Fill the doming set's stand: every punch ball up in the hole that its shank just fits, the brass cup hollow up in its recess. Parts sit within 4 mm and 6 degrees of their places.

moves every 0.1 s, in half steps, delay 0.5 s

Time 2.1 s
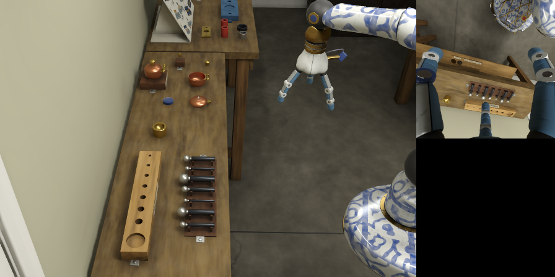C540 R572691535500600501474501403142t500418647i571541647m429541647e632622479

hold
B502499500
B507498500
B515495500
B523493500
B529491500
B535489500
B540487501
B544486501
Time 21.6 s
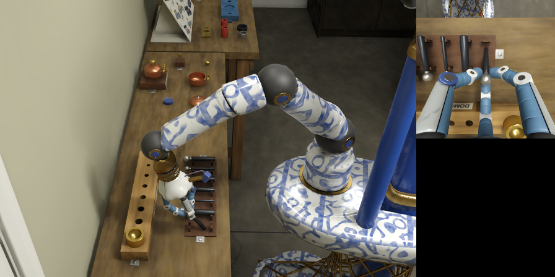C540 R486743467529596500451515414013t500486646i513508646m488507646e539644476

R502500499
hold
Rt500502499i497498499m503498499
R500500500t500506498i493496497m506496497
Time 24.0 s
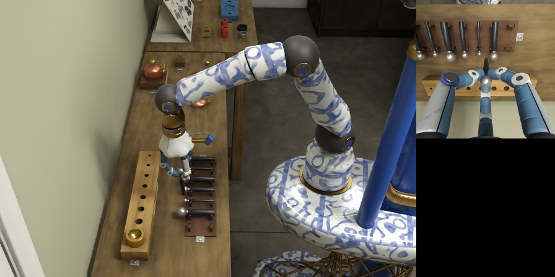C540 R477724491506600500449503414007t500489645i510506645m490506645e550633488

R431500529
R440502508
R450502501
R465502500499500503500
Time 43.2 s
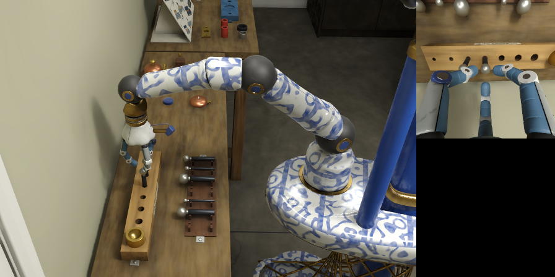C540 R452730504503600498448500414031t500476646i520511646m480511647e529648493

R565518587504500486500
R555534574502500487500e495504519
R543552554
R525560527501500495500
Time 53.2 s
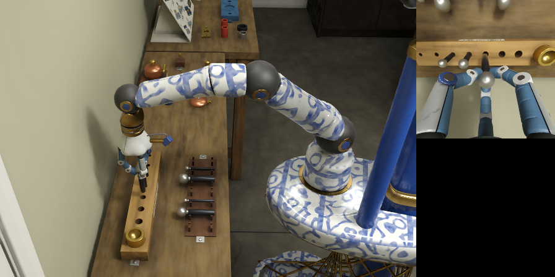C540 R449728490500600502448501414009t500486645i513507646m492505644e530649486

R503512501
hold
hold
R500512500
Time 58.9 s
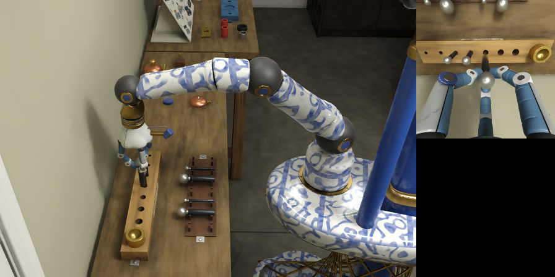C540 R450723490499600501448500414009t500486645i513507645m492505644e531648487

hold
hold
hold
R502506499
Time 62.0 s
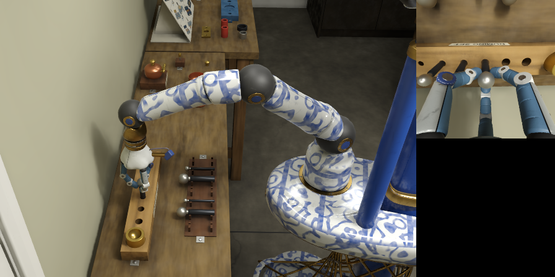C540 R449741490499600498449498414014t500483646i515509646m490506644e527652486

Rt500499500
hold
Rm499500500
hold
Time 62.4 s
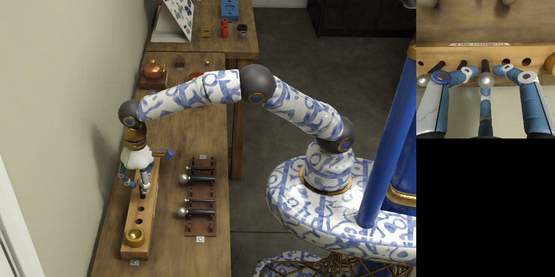C540 R449741490499600498449498414030t500476647i520512646m481511646e527652486

R503494501t500498500i502501500m498501500
R507480500
R512458500
R513436499i501501500
R536440498
R570466496499500498500
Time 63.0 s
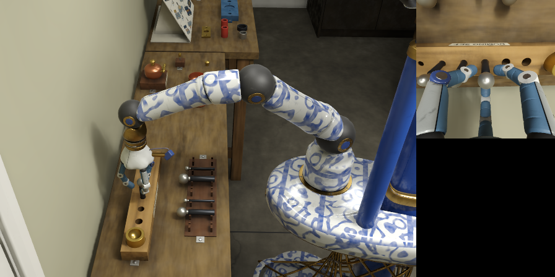C540 R449741491499600498449498414033t500475647i521512647m479512647e527652486

R591502489500500493500e557456490
R586536473502500483500
R569560460504500475500
R554570457505500474500
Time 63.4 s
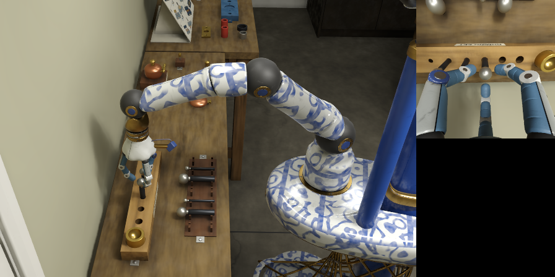C540 R453730490499600498449497414036t500474647i523513647m477513647e533646487

R543566463503498477500
R533560476503500485500
R519548489500500493500
R510534494
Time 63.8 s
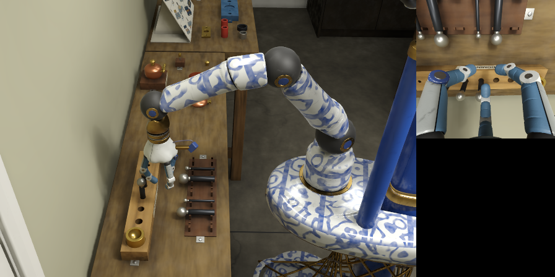C540 R471736485508600498449503414037t500473647i523513647m477513647e540640484

R504520500
hold
R501500502500500500500
hold
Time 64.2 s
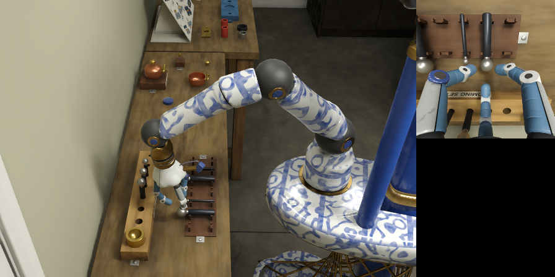C540 R478747480520598501450511414037t500473647i523513647m477513647e537645480

hold
hold
R500512500
R502524499
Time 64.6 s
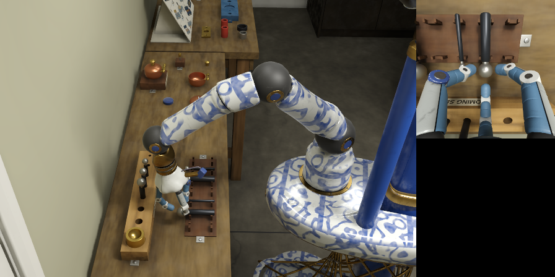C540 R479751479520598500450510414037t500473647i523513647m477513647e535646480

R504530500
R507528500
R505524501
R504518500
R502510499
hold
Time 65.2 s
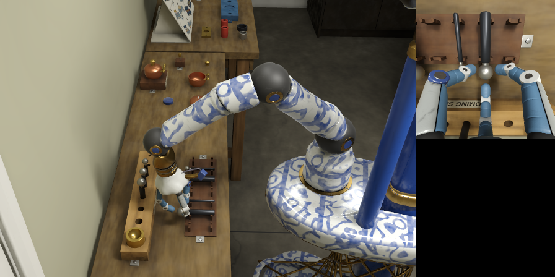C540 R479754479520598500450510414037t500473647i523513647m477513647e534648479

hold
Rt500503500i497498500m502499500
Rt500505500i495497500m504498500
Rt500505500
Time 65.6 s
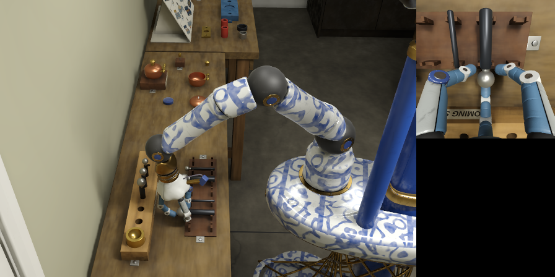C540 R480759479520598500450510414037t500473647i523513647m477513647e533649479

Rt500505500i495497500m504497500
Rt500501499i498499499m502499499
Rt500504499i495497498m505497498
hold
hold
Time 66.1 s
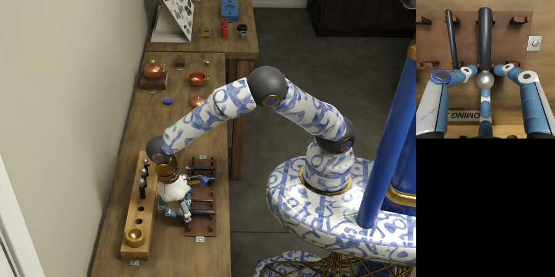C540 R480759479520598500450510414029t500478647i519511647m480512647e533649479

R498486501501500502500e508494493
R498474501500500504500
R497460499500500512500
R496452500501500518500
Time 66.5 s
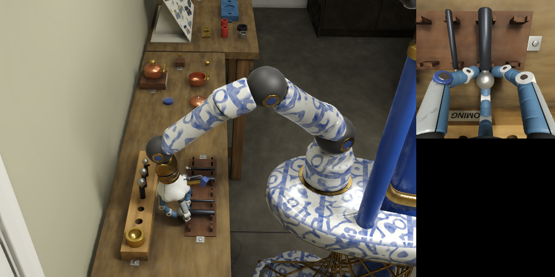C540 R480759479520598500450510414024t500480646i516510646m482510646e533649479

R500446500500500521500
R509448499500500521500
R528458500t500504498i496497498m503498499
R545470502500500504500
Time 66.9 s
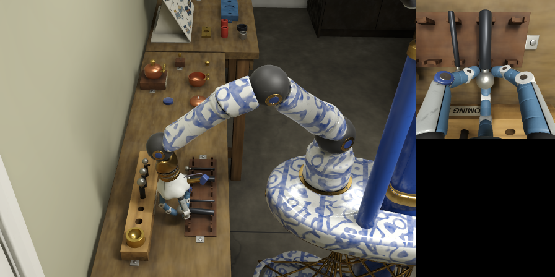C540 R479754479516599500450509414023t500480647i516510646m483510646e536646479

R549482501
R545488502
R534492499
R522494499i498497499
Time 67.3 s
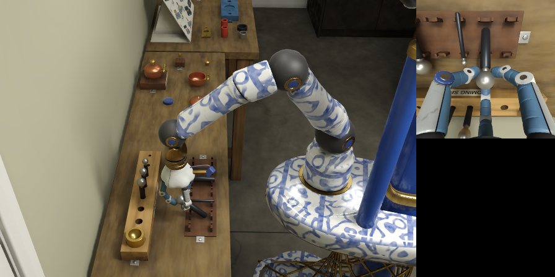C540 R481744479503600501449502414020t500481646i515510646m485509645e547636481

R510496501
hold
Rt500502500
hold
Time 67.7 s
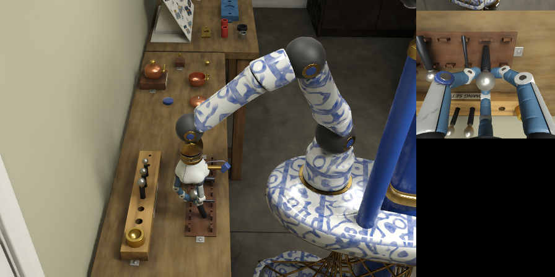C540 R490742479502600501449502414017t500482645i514509645m487508645e555631484

R502500499
Rt500501499i499499500
R500498500t500499499i501500500
Rt500498499i502501500m499501500
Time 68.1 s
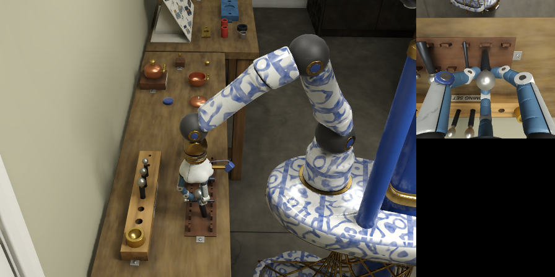C540 R491741479502600501449502414017t500482645i514509646m487508645e556631485

Rt500498500m498501500
hold
hold
R500496500i501501500m499501500
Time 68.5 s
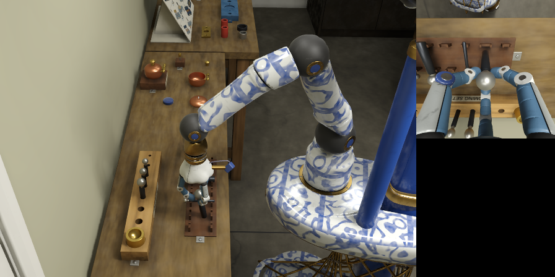C540 R492742479502600501449502414018t500482646i515509646m487508645e556631484

R500494500i502501500m499501500
R500494500
hold
hold
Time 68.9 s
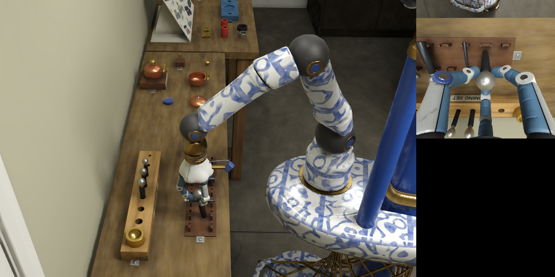C540 R491741479502600501449502414021t500480646i516510646m485509645e556631484

hold
R500500500t500503501i497498501m501499502
R500502500
R503504501t500503501
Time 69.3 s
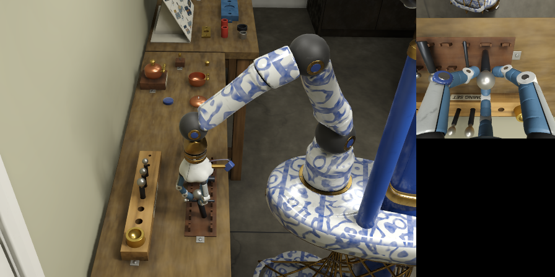C540 R491741479502600501449502414024t500480646i518511646m484510645e556631485

R505504501t500501500i499499499m501500500
R509504499t500505498i494496497m506497497
R509504499t500508497i490494495m510494495
R512504500t500508497i490493495m511494495
R510502501m508495496
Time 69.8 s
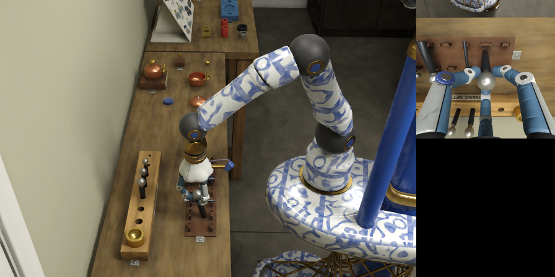C540 R492741479503600501449502414020t500482647i516510647m484509647e556631485

R504490500
R498474501
R494454501t500506497
R488438500e520490507
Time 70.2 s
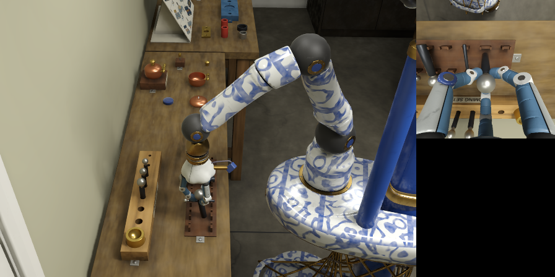C540 R493742479503600501449502414012t500486645i512508645m488507645e557630485

R472432500
R452434498501502502500
R425448498501506502500
R406462497499506503500
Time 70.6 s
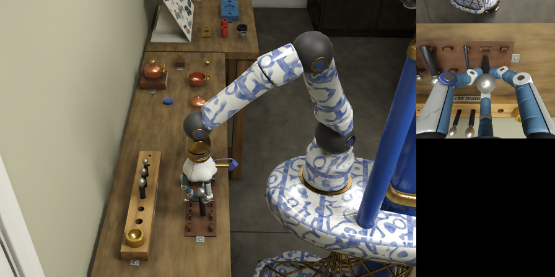C540 R494737479502600501449502414011t500486646i512507645m489507645e559629487

R399472497499506503500
R404474498500506504500
R414478499500506504500
R423482499
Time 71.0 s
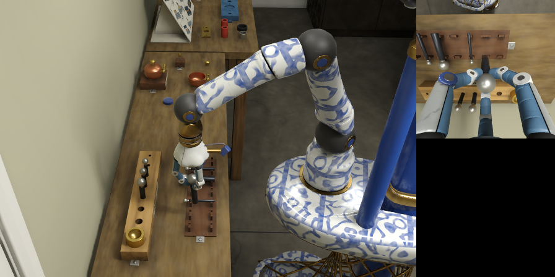C540 R484724479502600501447502415011t500486645i512508645m489507645e558630486

R437492500499502503500
R449498500
R463500501i493494496m505497497
R475500501
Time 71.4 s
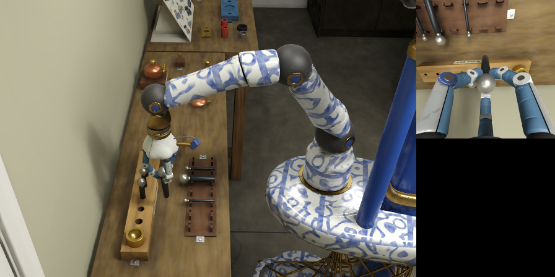C540 R464719479500600501444501417011t500486645i512508645m489507645e543639482

R482500501
R487500501
hold
hold
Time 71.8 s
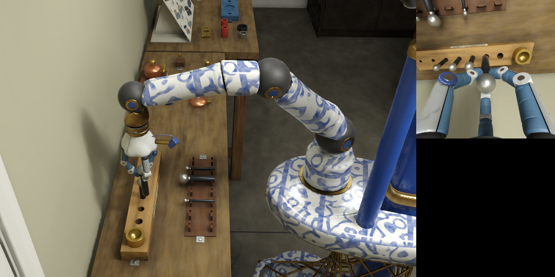C540 R452718479500600501443501418011t500486645i512507645m489507645e534646482

hold
R500498500
hold
hold
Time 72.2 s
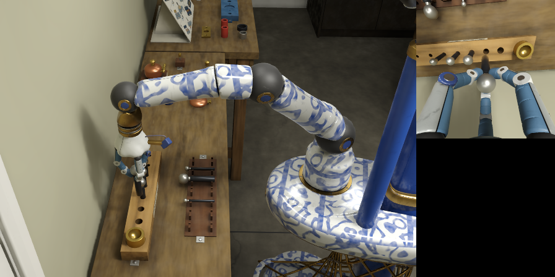C540 R449719479499600501443501418011t500486645i512507645m489507645e531649482

hold
R502512499i493493496m505497498e499504491
R501528497
R501542497
R502546499
R502544499
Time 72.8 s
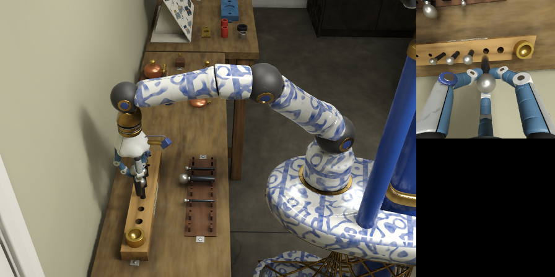C540 R449719479499600501443500418011t500486645i512507645m489507645e531649482

R502536499
R502526499
R502516499
R500512500t500505498i494494496m504498498
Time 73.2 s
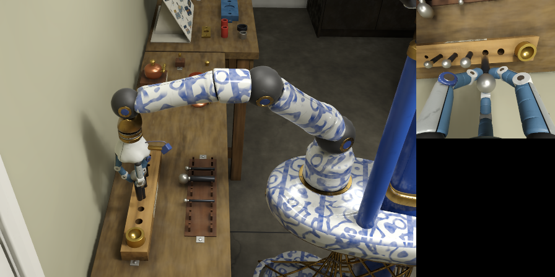C540 R449725478499600501443500418011t500486645i512507645m489507645e531650481

R501512502
R501512502
Rm505497498
Ri494493497
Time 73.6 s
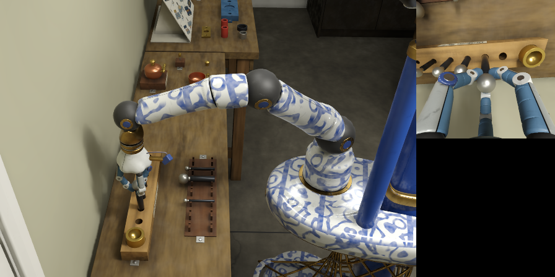C540 R450732478499600501443500418011t500486645i512507645m489507645e530651480

hold
R502508499i493493496
R502498499
R500484500
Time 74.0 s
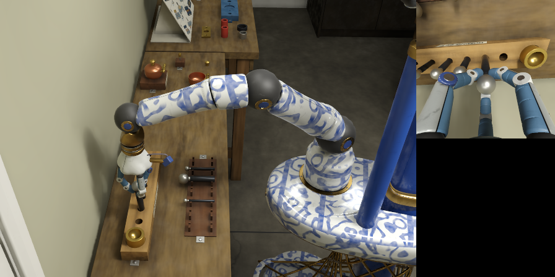C540 R450733478498600501443500418011t500487645i512507645m489507645e530652480

R498464501t501506497m505497497
R499448503
R502446503t501505498i494495497m503498498
R499448503
R498458501
R500470500
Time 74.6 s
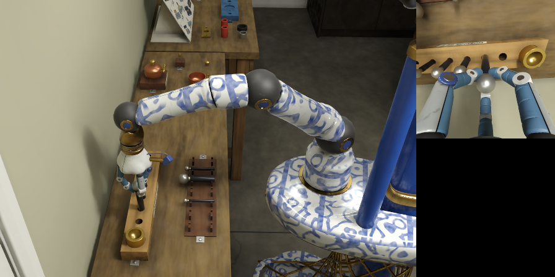C540 R449730478499600501443500418011t500486646i512506645m489507646e530651480

R500484500
Rt501504498i495495497m502498499
hold
Rt501503498i496496497m501499499
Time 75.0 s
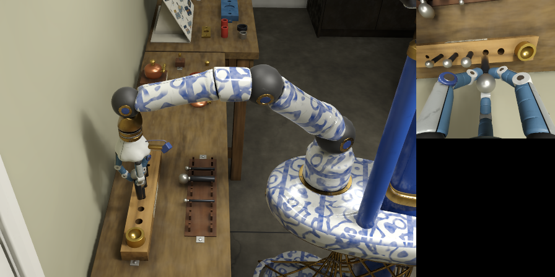C540 R449720479499600501443500418011t500486646i512507645m488507645e531649482

hold
hold
R502516499t501505498i494495496m504498498
R502534499t501506497i493494495m505497497e498506489
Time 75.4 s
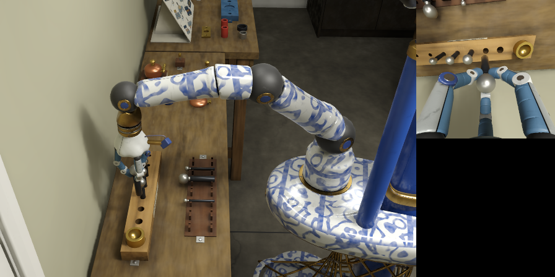C540 R449718479499600501443500418012t500486646i512507645m488507646e531649482

R501546497t501506497i493494496e496510489
R501550497t501506497e495510491
R502542499e494508494
R500530500e495506496
R500514500e497504499
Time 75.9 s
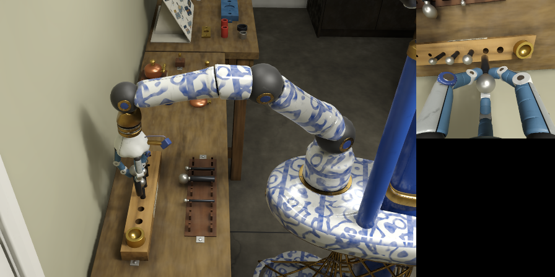C540 R450721478499600501443500418012t500486645i512507645m488507645e531650481

hold
hold
hold
hold
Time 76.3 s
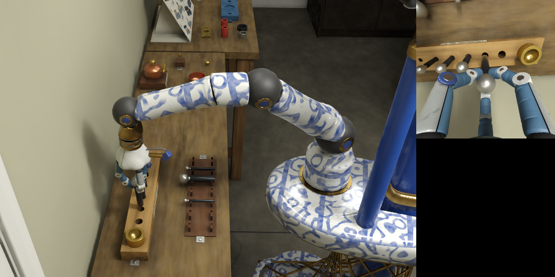C540 R450730478499600501443501418011t500486645i512507645m488506645e530651480

hold
R500504500
R500512500
R500514500
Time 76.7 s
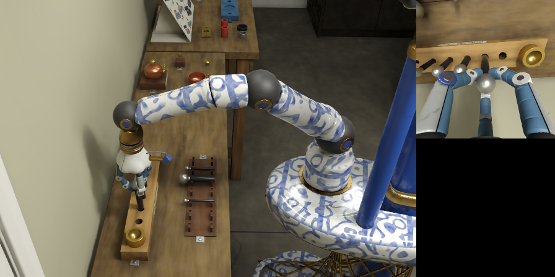C540 R449732478499600501443500418011t500486645i512507645m488506645e530652480

R501512502
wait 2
R500498500
hold
R502500499498500501500
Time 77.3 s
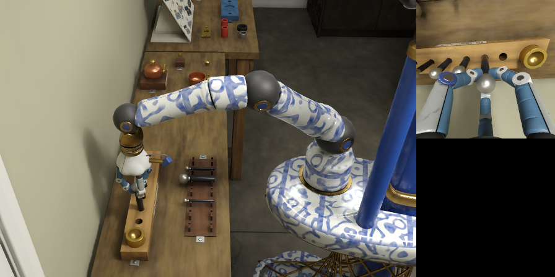C540 R449734478499600501443500418011t500486645i512507645m488506645e529652480

R505504501496500505500
R507512505495500507500
R507518505
R504522502499500503500
R502518499
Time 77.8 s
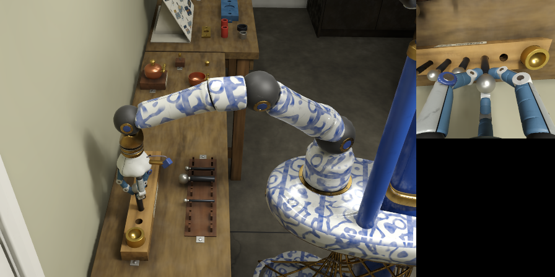C540 R449735478499600501443500418011t500486645i512507645m488506645e529652480

R502512499t501506498i492494495
hold
hold
R500498500
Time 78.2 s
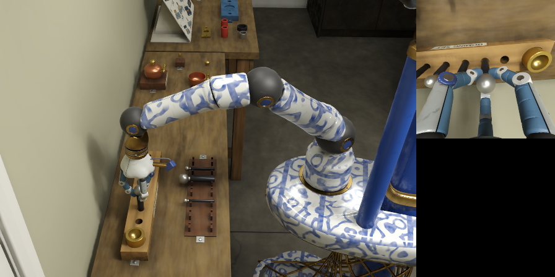C540 R450739479495600499443496418011t500486645i512507645m488506645e531650480

hold
R500500500t501504498i495496497m503498499
Rt500501499i498498499m501499499
Rt500499500i501500500m499500500
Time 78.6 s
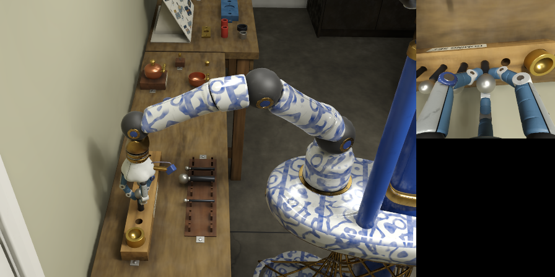C540 R450741479495600499443496418011t500486646i512507645m488507645e531651480

Rt500499500i501501500m499501500
Rt500498500i502501500m498501500
Rt500497500i502501500m498501500
Rt500493500i506503500m495503500
Rt500491501i508505501m490506501
Rt500492501i508504501
Rm495504501
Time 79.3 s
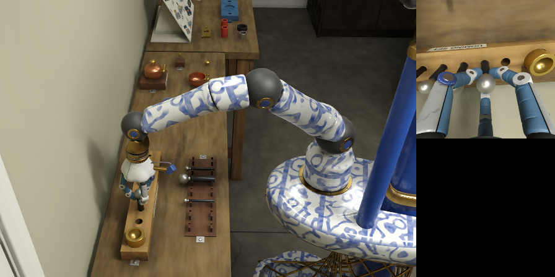C540 R450741478495600499443496418014t500485646i513508645m487507646e530651480

hold
Rt500499500i501501500
R501496502
R501484502
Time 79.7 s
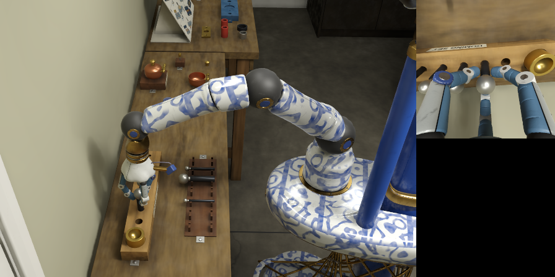C540 R450741478495600499443496418029t500477646i519511646m480511646e530651480

R500468500
R502450499
R502442499
R500452500
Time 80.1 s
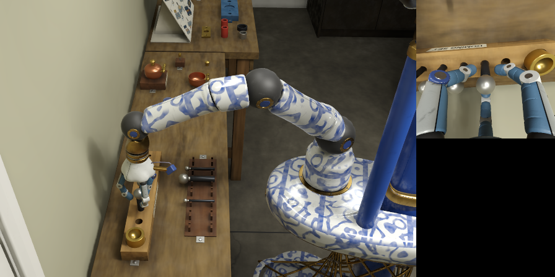C540 R450741479495600499443496418036t500474647i522513646m477514647e531651480

R500470500
R500486500
R501494502
hold
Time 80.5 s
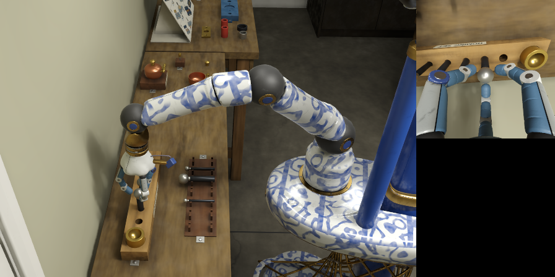C540 R451733478495600499443496418036t500474646i523513646m477514647e532649481

hold
R509506504501498497500t500503500i498499500m502498500e501500495
R524514509500498493500t500505500i496498500m504497500e504498495
R544526520501496486500m504497500e505494501
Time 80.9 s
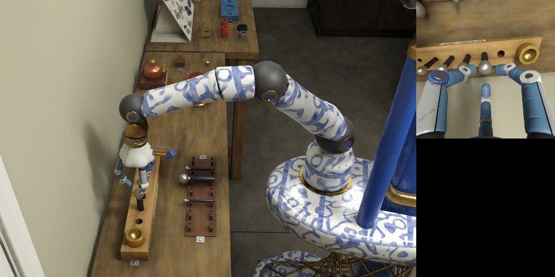C540 R451728478495600499443496418036t500474646i523513646m477514647e533647482

R558536528501496481500t500505500i496498500m504497500e506492506
R570544533500494477500t500501500i499499500m501499500
R576546535501494474500t500506498i493496497m508496497
R574544536501494474500t500511495i486492493m515492493
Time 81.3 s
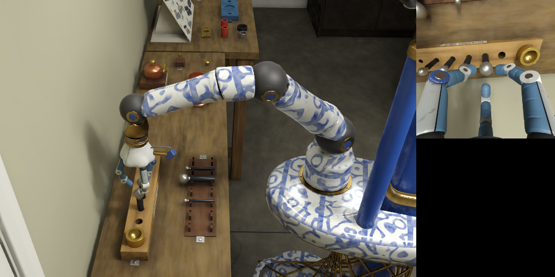C540 R452728479496600499444497417035t500475646i522513646m478513647e534647482

R566542533503496477500t500501500i499499500m502499500
R550542522503496485500t500503499i497498499m504498498
R532542511501498490500t500494503i507504504m492504504
R516534504
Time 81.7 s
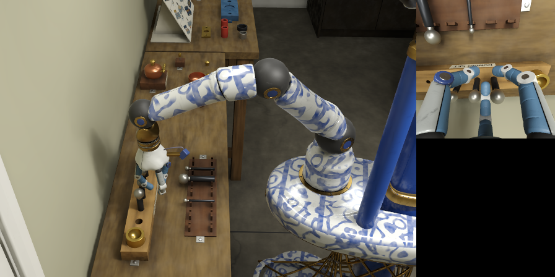C540 R467738486513599499447506415024t500480646i518510646m482510646e535645483

R508524502m495503503
hold
hold
hold
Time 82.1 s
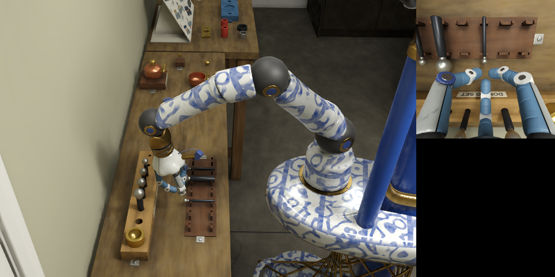C540 R479747491524597500450513414012t500485645i512507644m489507644e534646484

hold
R500500500
hold
hold
